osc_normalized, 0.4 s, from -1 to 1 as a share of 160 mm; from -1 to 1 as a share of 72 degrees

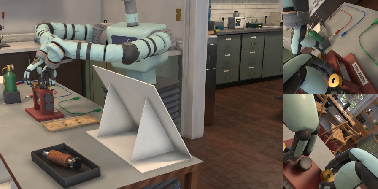R 587 -105 138, -1 0 -100, 98 -19 -1, 24, tips 12 21 104, 18 58 106, 3 56 105. L 578 0 139, 1 1 -100, 2 100 1, 24, tips 13 -21 104, 19 -58 105, 3 -57 104. Base. Camera 1456 1317 496, -73 -64 -25, -66 75 0

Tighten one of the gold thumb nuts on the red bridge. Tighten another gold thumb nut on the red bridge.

[-0.003, -0.003, -0.002, -0.002, 0.001, 0.636, 0.22, 0.002, -0.026, 0.001, 0.001, 0.026, 0.000, -0.001, 0.024, 0.000, -0.002, -0.001, -0.002, 0.000, 0.002, 0.638, 0.26, -0.001, 0.026, 0.001, 0.001, -0.024, 0.002, 0.000, -0.013, 0.000, 0.000, 0.000, 0.000]
